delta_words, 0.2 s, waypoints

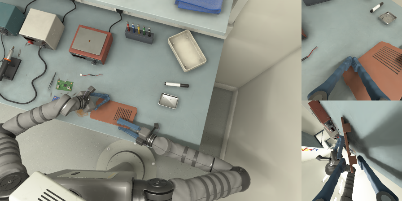R -154 1054 110, -87 22 45, -1 89 -45, 40. L -241 1079 253, 54 78 31, 49 0 -87, 0. Camera 1104, 0 98 22, 100 0 0

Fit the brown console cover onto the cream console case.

R right 1 down 1 away 1 tipaway 0 L down 5 tipaway 0 open 1
